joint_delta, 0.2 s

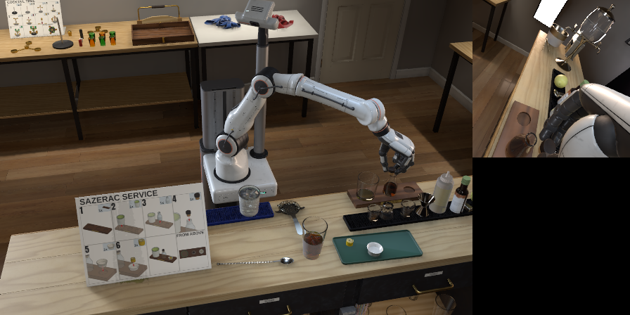R joints -49 20 77 3 59 -49, 450 563 161, 0 -1 -100, 28 96 -1, 18, tips 21 43 177, 34 80 178, 9 83 178, -15 61 80, -31 59 72. Torso joints 578. Base. Camera 1838 -347 1305, -80 17 -58, 20 98 0

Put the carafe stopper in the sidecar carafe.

R500500499500500499485t500507498i500497499m499495498r500500499l501500500 B500500500
